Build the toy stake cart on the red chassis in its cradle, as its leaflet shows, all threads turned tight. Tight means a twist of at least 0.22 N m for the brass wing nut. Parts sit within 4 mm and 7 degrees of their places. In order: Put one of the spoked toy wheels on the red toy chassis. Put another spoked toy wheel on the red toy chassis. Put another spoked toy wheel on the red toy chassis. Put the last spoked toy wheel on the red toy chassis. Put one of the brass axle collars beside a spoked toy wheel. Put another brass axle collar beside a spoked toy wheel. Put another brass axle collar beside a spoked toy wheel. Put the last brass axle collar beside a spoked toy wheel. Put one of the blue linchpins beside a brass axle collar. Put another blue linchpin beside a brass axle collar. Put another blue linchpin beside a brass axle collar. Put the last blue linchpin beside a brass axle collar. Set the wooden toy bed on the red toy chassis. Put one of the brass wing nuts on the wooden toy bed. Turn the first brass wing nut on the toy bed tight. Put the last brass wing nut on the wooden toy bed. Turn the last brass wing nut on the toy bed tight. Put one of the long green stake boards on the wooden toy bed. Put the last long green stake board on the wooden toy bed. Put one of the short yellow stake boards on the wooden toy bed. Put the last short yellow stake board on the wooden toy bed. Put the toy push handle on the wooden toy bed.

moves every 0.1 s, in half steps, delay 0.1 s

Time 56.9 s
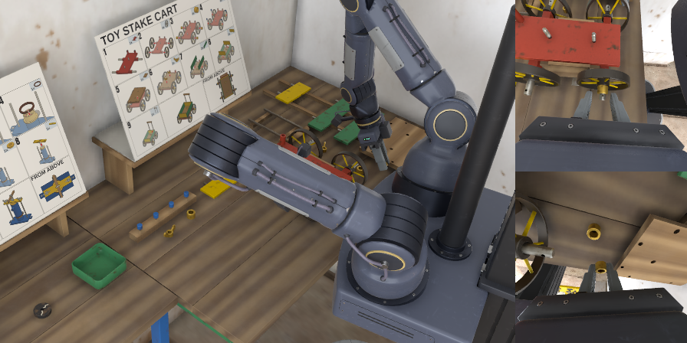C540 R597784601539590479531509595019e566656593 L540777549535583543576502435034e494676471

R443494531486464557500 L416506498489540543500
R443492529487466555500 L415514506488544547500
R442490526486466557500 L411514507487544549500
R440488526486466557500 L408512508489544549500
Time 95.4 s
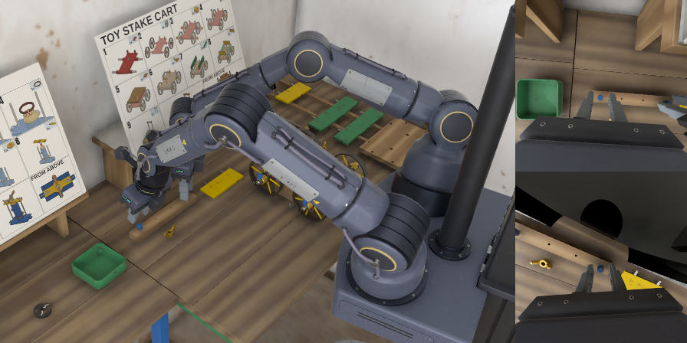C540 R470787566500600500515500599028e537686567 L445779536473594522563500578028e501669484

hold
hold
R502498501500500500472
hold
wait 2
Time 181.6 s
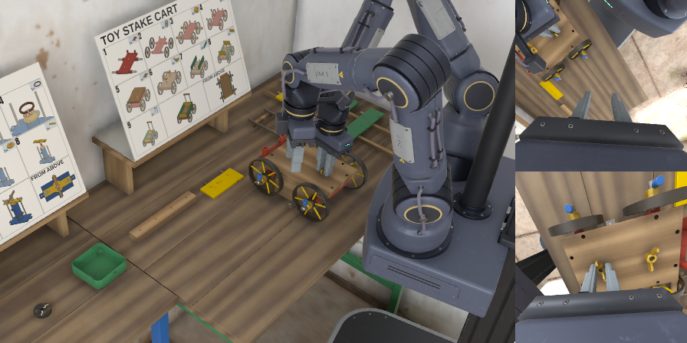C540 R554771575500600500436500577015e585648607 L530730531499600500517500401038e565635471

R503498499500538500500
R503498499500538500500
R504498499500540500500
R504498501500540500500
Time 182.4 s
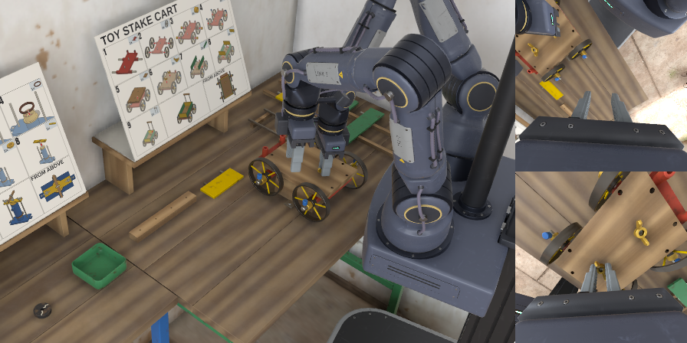C540 R554771575500600500485500599015e585645600 L530730531500600500517500401038e565635471

R503498499500516500500
R502498501500500500500
hold
hold
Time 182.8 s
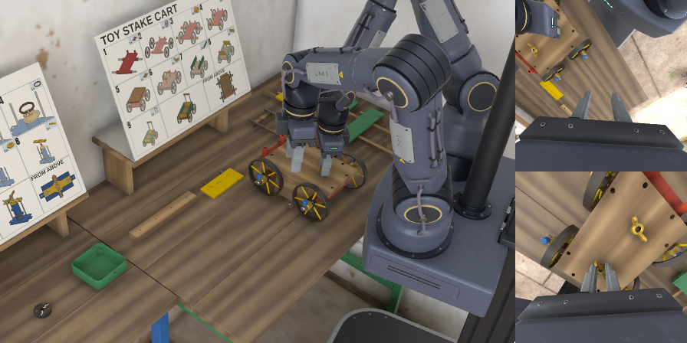C540 R554771575500600500490500600015e586645599 L530730531499600500517500401038e565635471

hold
hold
R502498501500500500523
hold
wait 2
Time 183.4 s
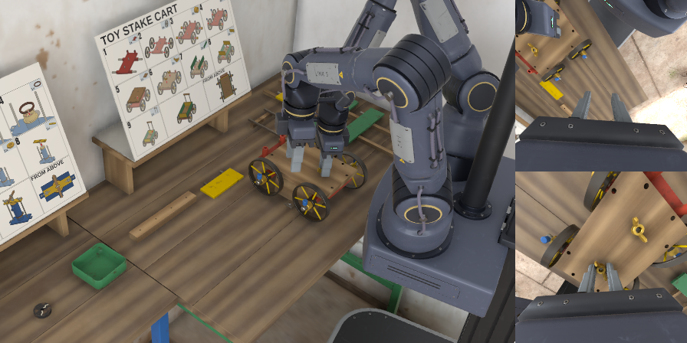C540 R554771575500600500490500600027e585645600 L530730531499600500517500401038e565635471

R503500499
R503492499
R503478499500498500526
R504458506
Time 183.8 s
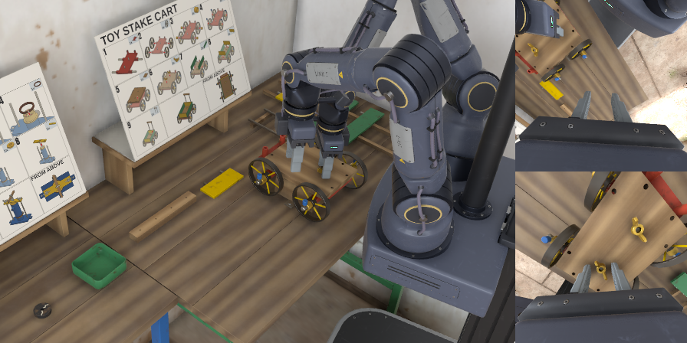C540 R554770575500600500490500600045e586645600 L530731531500600500517500401038e565635471

R505444517500496500500
R510448544500490500500
R515462577500482500500
R520476600500476500500
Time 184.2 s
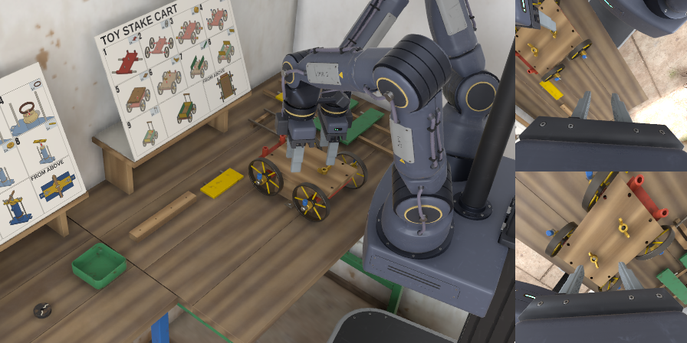C540 R556760581500600500484500599064e595640606 L530730531500600500517500401038e565635471

R522484607500474500500
R522494607500474500500
R520504605500474500500
R520508607502474501500
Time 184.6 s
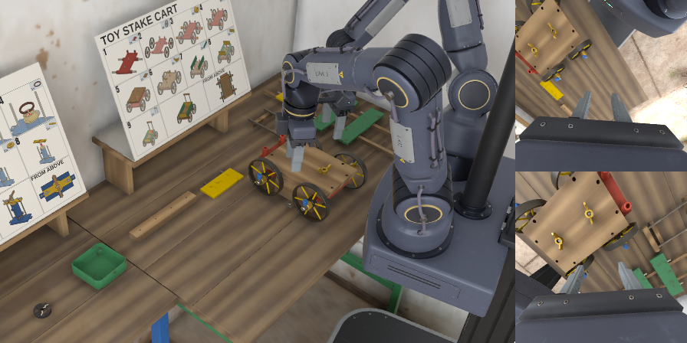C540 R560758604500600499466500594064e607639618 L530730531500600500517500401038e565635471

R522512607502474501500
R522514607502474501500
R521516609500474500500
R520520607500474500500
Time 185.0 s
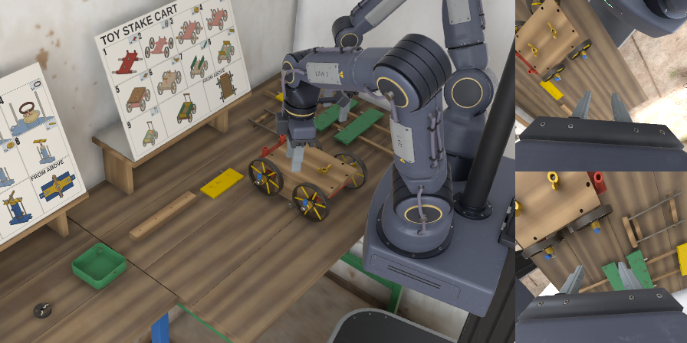C540 R564760626500600500449500586064e614641626 L530730531499600500517500401038e565635471

R519528602502474501500
R519538602502476501500
R519544596502478501500
R519552591502478501500
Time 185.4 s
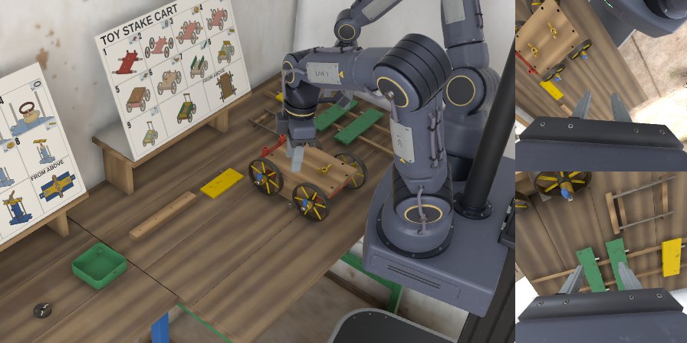C540 R568767648500600499435500576064e616647635 L530730531499600500517500401038e565635471

R517556584502478501500
R515552573500482500500
R512540557500486500500
R508528539502490501500
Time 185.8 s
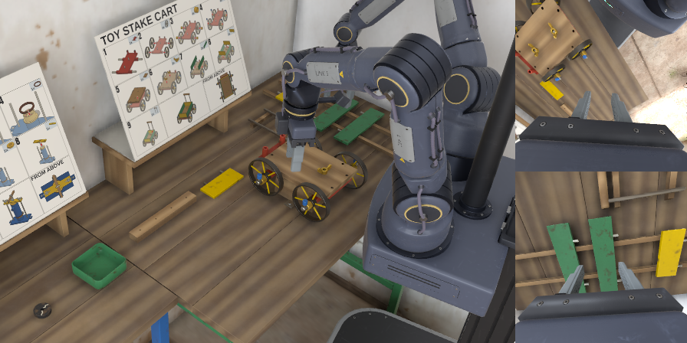C540 R571778665500600499425501566064e616657646 L530730531499600500517500401038e565635471

R505516523502494501500
R502508511
hold
R503498499
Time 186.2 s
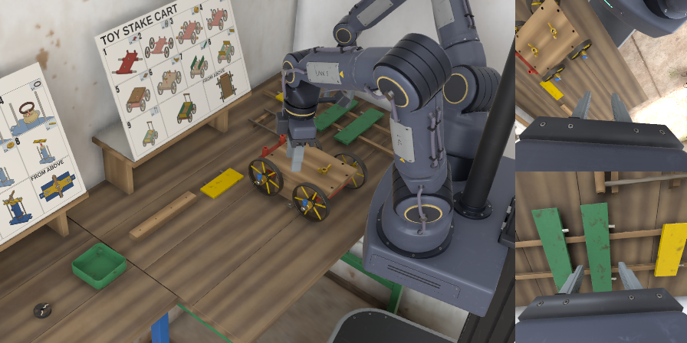C540 R572782670500600500422500563064e615661650 L530730531499600500517500401038e565635471

hold
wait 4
R499498497
hold
hold
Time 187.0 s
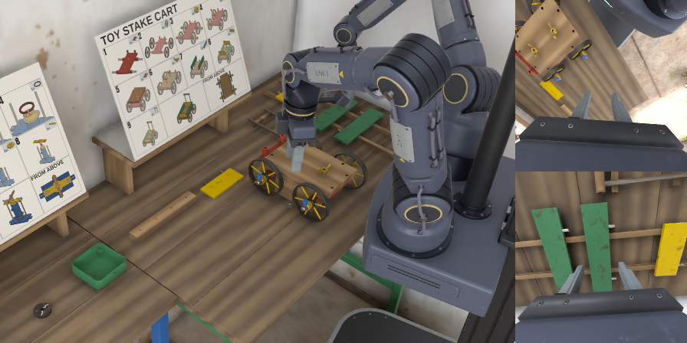C540 R572782670500600500422500563064e615661650 L530730531499600500517500401038e565635471

hold
R501508496
R502518494
R502530494
R502534494
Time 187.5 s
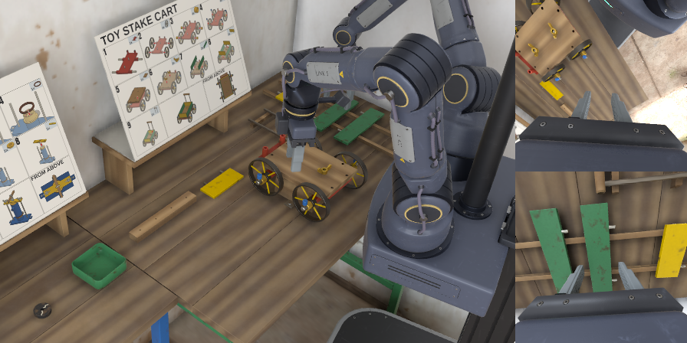C540 R571783669500600500422500563064e614662650 L530730531499600500517500401038e565635471

R501532496
R501524496
R501516496
R501508496502500501460
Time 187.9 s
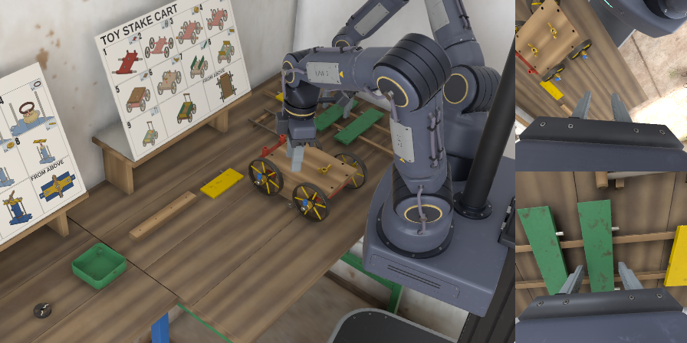C540 R572790669500600500422500563064e612666652 L530730531499600500517500401038e565635471

R501502498502500501460
R501498498500500500460
hold
hold
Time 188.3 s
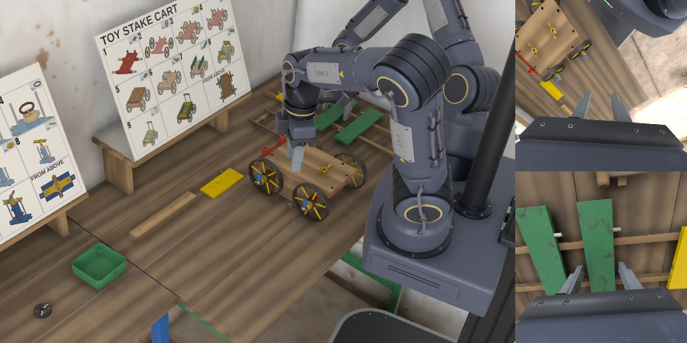C540 R572792668500600500422500563064e611667652 L530730531499600500517500401038e565635471

R502498501500500500460
R503496499500500500490 L501500503502500501488
R501486498500500500490 L503500522506500500500
R499472497500500500490 L506500549512500502500
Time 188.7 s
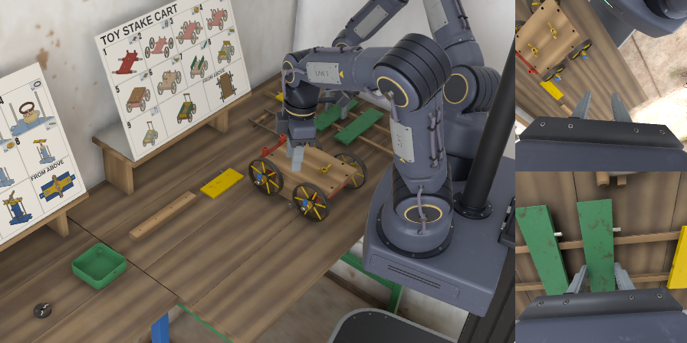C540 R572792668500600500422500563047e611667652 L530730532499600501517501401038e565635471

R495452490496504499500 L506502579518500502500
R488436479489510494500 L507502600526502505500
R472424458479522488500 L508502615530502504500
R455420435466532482500 L510500622532500505500
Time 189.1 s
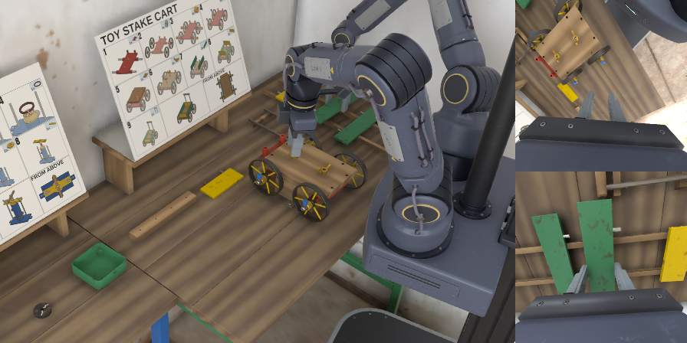C540 R571783667502600497424503565047e614662650 L531731547498599513516513402026e557637474

R447418422461538478500 L509502624532500505500
R445416421459540477500 L509500624532500505500
R447416422459540477500 L510500622530502504500
R445416421459540477500 L510498622532502505500
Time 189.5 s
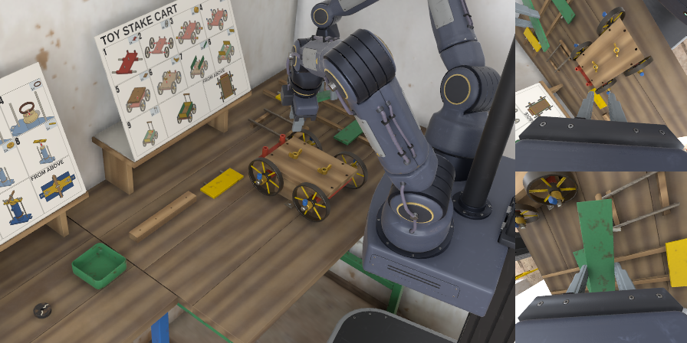C540 R560766653511595471445531578047e610660647 L533732573495594534515534407026e546641483

R444418423461538478500 L511498620532500505500
R446418426461538478500 L510498622532500505500
R455432440468532482500 L509498620532500507500
R465448454475524487500 L508496611530500506500
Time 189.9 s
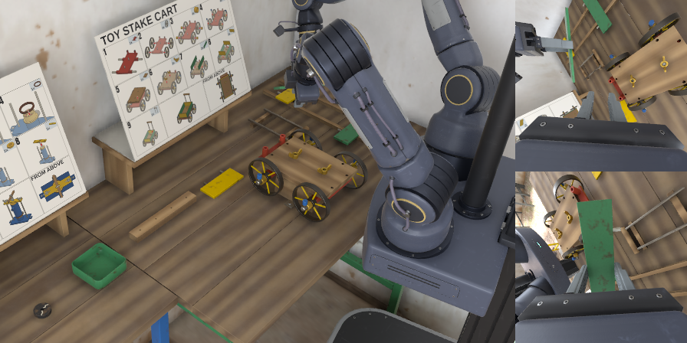C540 R548749637513580442475559577047e604662646 L535732599493584553513554417026e539644499

R479466469484516492500 L508496592524500504500
R488478481491510495500 L506496572520500503500
R495488490 L503496546514500503500
R498494493498500499500 L501496526509500503500
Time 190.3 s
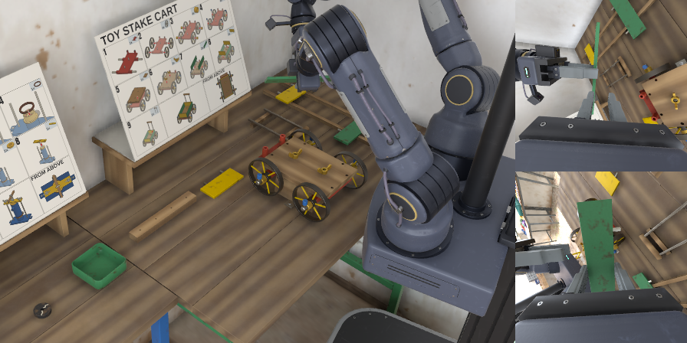C540 R543741630510571431489570571047e602663646 L537732619491574567511568427026e541645514

L500498511
R501500498 L499498502502500501500
hold
hold
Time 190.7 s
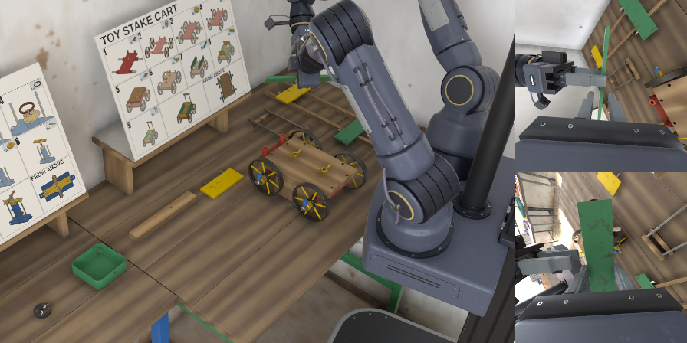C540 R543740630510571430489571570047e602663646 L537732623490571570510570430026e543645517

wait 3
L501498496
L500498494
hold
hold
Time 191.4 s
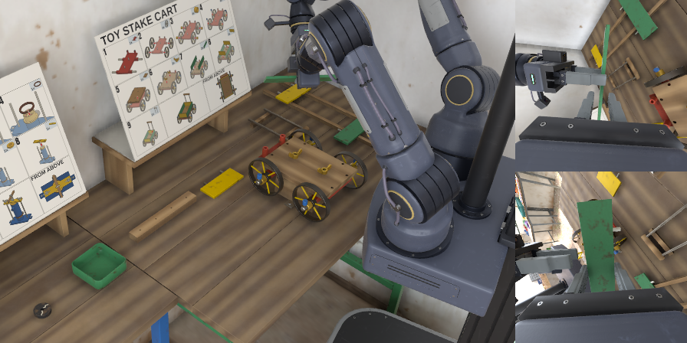C540 R543740630510571430489571570047e602663646 L536732622490571570510571430026e543645517

hold
L501508504
L500516513
L500524519
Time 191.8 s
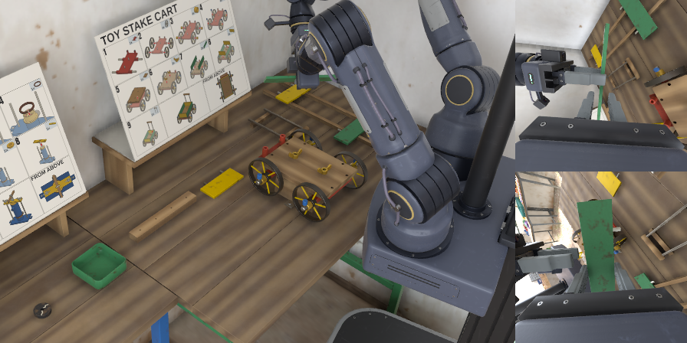C540 R543740630510571430489571570047e602663646 L536733623490571570510571430026e543645517

L499526521
L497524520
L497520516
L499512508
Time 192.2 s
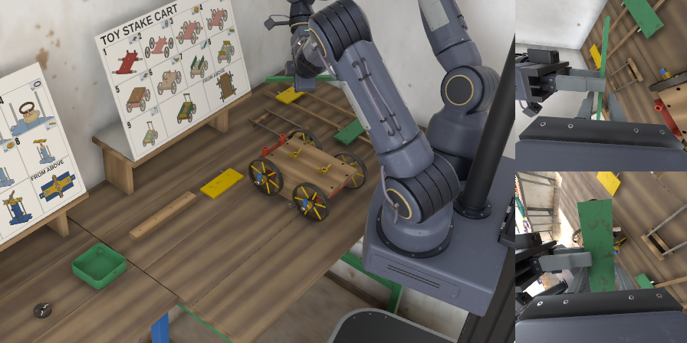C540 R543740630510571430489571570047e602663646 L536738628490571570510570430026e544647525

L501506504501498503474
hold
L503500497500500500500
hold
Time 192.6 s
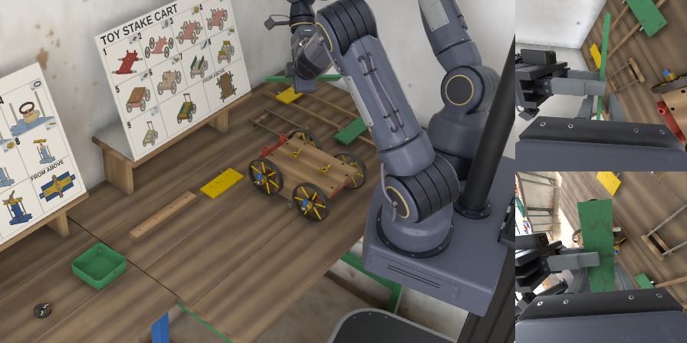C540 R543740630510571430489571570047e602663646 L536740629489571570510571430025e547647528

hold
hold
R502496501500502500515
hold
hold
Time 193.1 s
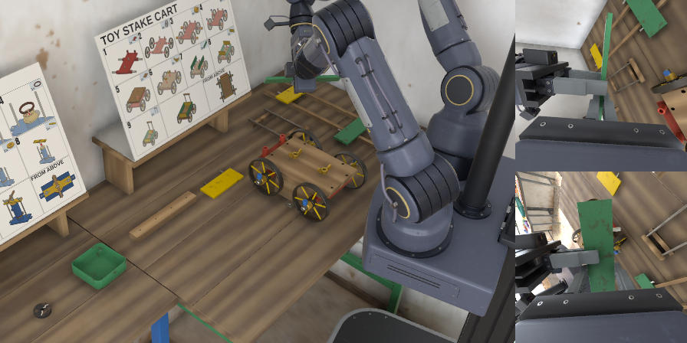C540 R543741630511571430489571570047e602663646 L536739630489571570510571430006e545648528

hold
hold
hold
R501498498 L500498494500502500500
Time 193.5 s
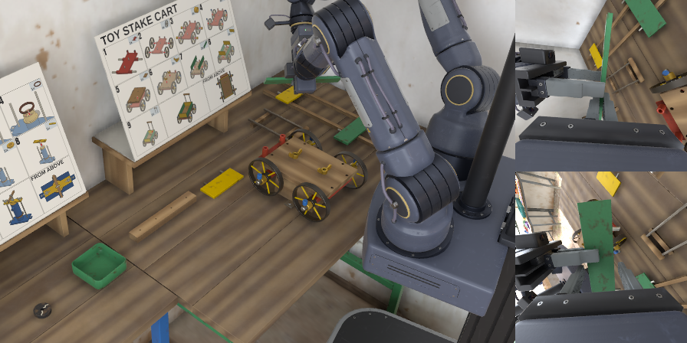C540 R543740630510571430490571570062e602663646 L535740629489571570510571430006e546648528

R500490506 L500494477493508502500
R500480517502498501500 L500490451483516505500
R510480531507494505503 L498486421474526508500
R526492541513488507500 L502488399467534510500
